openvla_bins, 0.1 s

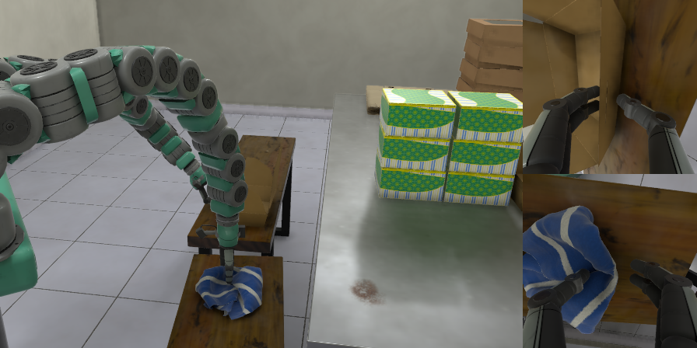R -91 262 1437, -2 93 38, -12 -38 92, 57, tips 0 -38 146, 12 37 147, -12 36 147. L -132 95 1850, 66 73 18, -73 58 35, 21, tips 0 18 146, 12 -20 147, -12 -20 147. Camera 1305, 2 -93 -38

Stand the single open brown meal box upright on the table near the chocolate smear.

128 126 128 128 128 128 123 128 128 128 128 128 128 128 127 128 128 130 129 128 128 128 23 128 127 128 128 129 128 128 129 128
